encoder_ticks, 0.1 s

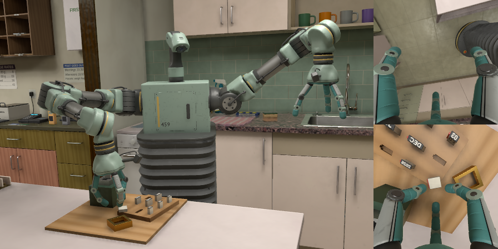R joints 103 32 -112 91 -98 82 -125, 539 -151 58, -1 13 -99, 91 -41 -6, 44, tips 0 -30 147, 26 15 146, -26 15 147. L joints -11 128 11 90 -87 107 -117, 396 494 290, 0 0 -100, 0 -100 0, 142, tips 0 82 147, 71 -41 147, -71 -41 147. Torso joints 335. Camera 1620 144 463, -98 -7 -16, -6 100 -3
3218,2411,774,3079,938,2984,622,44,0,-30,147,26,15,146,-26,15,147,1925,3500,2179,3069,1056,3267,713,142,0,82,147,71,-41,147,-71,-41,147,335

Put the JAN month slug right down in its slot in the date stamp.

3211,2406,770,3059,954,2987,472,44,0,-29,147,26,15,146,-26,15,147,1925,3500,2178,3069,1056,3267,713,142,0,82,147,71,-41,147,-71,-41,147,335
